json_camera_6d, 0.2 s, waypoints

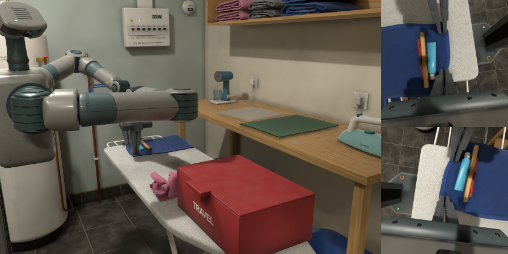R -239 105 1469, -9 89 44, 89 -13 44, 6. L -293 72 1597, 13 99 3, -89 13 -44, 6. Base. Camera 1369, -2 -97 -25
{"right": {"position": [-0.239, 0.105, 1.469], "rotation": [-0.449, -0.433, 0.782, 0.889, -0.127, 0.440], "gripper": 0.006}, "left": {"position": [-0.293, 0.072, 1.597], "rotation": [0.438, -0.032, -0.898, -0.890, 0.128, -0.438], "gripper": 0.006}, "base": [0.000, 0.000, 0.000]}

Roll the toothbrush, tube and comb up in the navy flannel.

{"right": {"position": [-0.237, 0.106, 1.471], "rotation": [-0.450, -0.431, 0.782, 0.888, -0.128, 0.441], "gripper": 0.007}, "left": {"position": [-0.290, 0.074, 1.598], "rotation": [0.437, -0.034, -0.899, -0.890, 0.127, -0.437], "gripper": 0.007}, "base": [0.000, 0.000, 0.000]}
